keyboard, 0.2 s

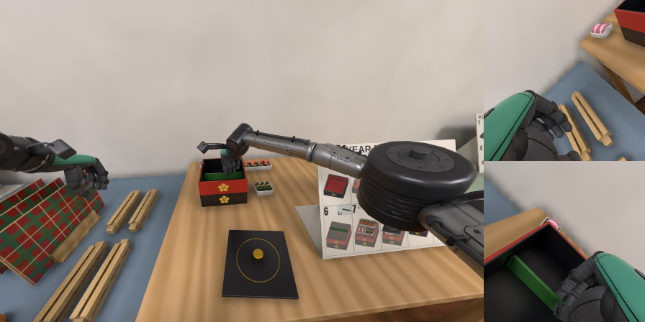R -55 346 524, -2 100 7, -31 -8 95, 0, tips 15 39 124, 20 54 125, 3 53 125, -13 48 121, -28 50 110. L -397 284 342, -2 100 2, 0 2 -100, 25, tips 15 -27 124, 21 -67 125, 5 -66 125, -12 -66 122, -28 -68 109. Base. Head 0 18. Camera 439, 0 49 87, 100 0 0

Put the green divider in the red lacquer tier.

R> z2 thumb 1 -16 6 index 0 13 5 middle 0 3 0 ring -1 5 1 little 0 1 0
